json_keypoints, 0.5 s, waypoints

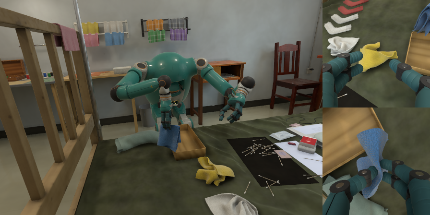R 583 -156 190, 5 2 -100, 85 -52 3, 2, tips 0 -5 146, 12 14 147, -12 13 147. L 704 110 237, 34 -71 -62, -94 -24 -25, 42, tips 0 30 146, 12 -29 147, -12 -29 146. Base. Camera 1448 -365 597, -93 19 -32, 22 97 -6
{"right": {"points": [576.8, -158.5, 309.3, 573.8, -149.9, 189.2, 592.1, -161.1, 189.8], "thumb": [0.0, -5.0, 145.9], "index": [11.5, 13.8, 147.2], "middle": [-11.5, 13.4, 147.3]}, "left": {"points": [663.0, 194.8, 310.9, 674.8, 102.6, 229.0, 732.8, 117.2, 244.1], "thumb": [0.0, 29.9, 145.7], "index": [11.5, -29.1, 146.6], "middle": [-11.5, -28.8, 146.5]}, "base": [0.0, 0.0, 0.000]}

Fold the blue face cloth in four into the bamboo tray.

{"right": {"points": [560.4, -91.7, 309.3, 557.3, -88.0, 189.0, 576.7, -92.7, 190.0], "thumb": [0.0, 7.9, 139.7], "index": [11.5, 2.6, 142.7], "middle": [-11.5, 2.5, 143.1]}, "left": {"points": [662.8, 194.3, 310.9, 674.6, 102.0, 229.1, 732.5, 116.6, 244.2], "thumb": [0.0, 29.8, 145.8], "index": [11.5, -29.6, 146.8], "middle": [-11.5, -28.7, 146.5]}}
